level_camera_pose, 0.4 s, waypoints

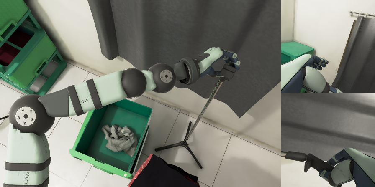R 195 597 303, 82 54 -20, 43 -35 83, 6, tips 13 30 103, 14 48 104, 4 49 104, -10 48 102. L -696 427 164, 87 45 22, 22 6 -97, 81, tips 13 10 103, 18 -89 104, 3 -89 105, -11 -90 102. Camera 1804, -6 92 38, 100 6 0
R549649326582554480543465583006t500500500i500500500m500500500r500500500 L326607291587545522522506403081t500500500i500500500m500500500r500500500

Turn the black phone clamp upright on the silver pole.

R550648329574558466546492589000t503523490i503485493m499496498r500498499
